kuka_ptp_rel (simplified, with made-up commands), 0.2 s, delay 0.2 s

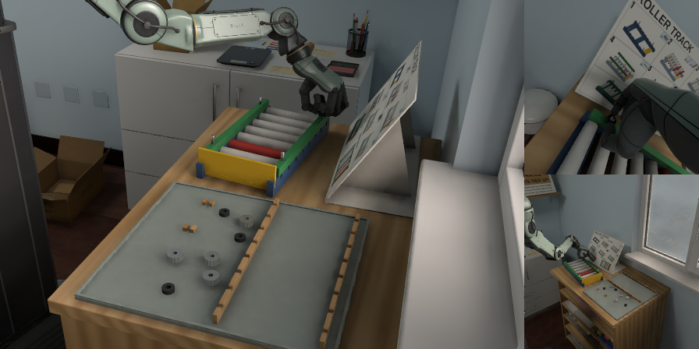R joints -54 38 52 -28 -65 51, 563 545 65, 0 0 -100, 99 16 0, 9, tips 22 35 129, 24 74 130, 8 52 87, -14 48 77. Torso joints 758. Base. Camera 1153 -718 668, -45 74 -49, 84 54 4

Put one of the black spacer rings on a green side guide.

PTP_REL {A1 -0.10, A2 0.03, A3 -0.18, A4 -0.08, A5 0.07, A6 0.17}
GRIP(8.1)
SET_index({index_x 0.0, index_y 1.3, index_z 0.4})
